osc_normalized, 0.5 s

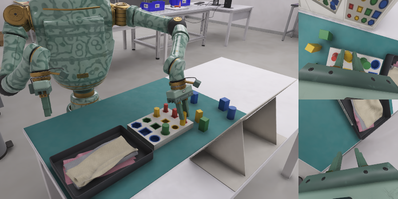R 496 -159 906, 34 0 -94, 94 0 34, 39. L 609 363 848, 32 13 -94, 38 -92 0, 23. Base. Camera 1296 -50 1367, -82 30 -49, 34 94 1

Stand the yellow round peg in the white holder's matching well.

[0.000, 0.000, 0.000, 0.000, 0.000, 0.000, 0.29, -0.074, -0.129, -0.053, 0.003, -0.007, -0.019, 1.00, 0.000, 0.000, 0.000]
